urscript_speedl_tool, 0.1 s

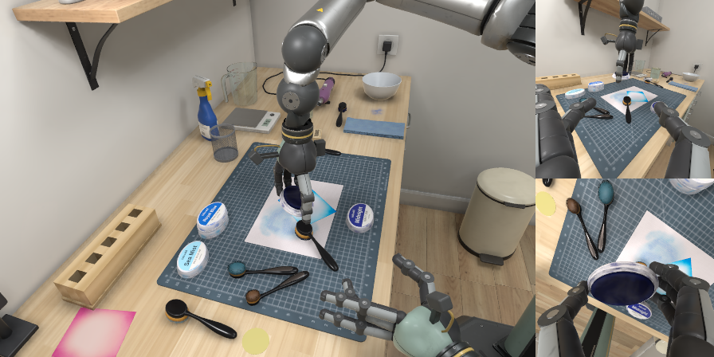R 28 507 587, -3 100 -7, -28 6 96, 94, tips 0 -60 145, 23 43 147, 0 52 146, -23 40 147. L 143 491 370, -43 0 90, 90 0 43, 84, tips 0 53 145, 23 -101 131, 0 -49 146, -23 -102 129. Camera 1393, -4 61 79, 100 7 0

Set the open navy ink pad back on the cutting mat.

speedl(in_tool([0.071, 0.223, 0.045, -0.02, 0.05, 0.41]), a=5) # right
rq_move(95) # right
set_thumb([0.000, 0.000, 0.000]) # right
set_index([0.000, 0.000, 0.000]) # right
set_middle([0.000, 0.000, 0.000]) # right
set_ring([0.000, 0.000, 0.000]) # right
speedl(in_tool([-0.001, 0.001, -0.004, 0.00, 0.00, 0.00]), a=5) # left
rq_move(85) # left
set_thumb([0.000, 0.000, 0.000]) # left
set_index([0.000, 0.000, 0.000]) # left
set_middle([0.000, 0.000, 0.000]) # left
set_ring([0.000, 0.000, 0.000]) # left
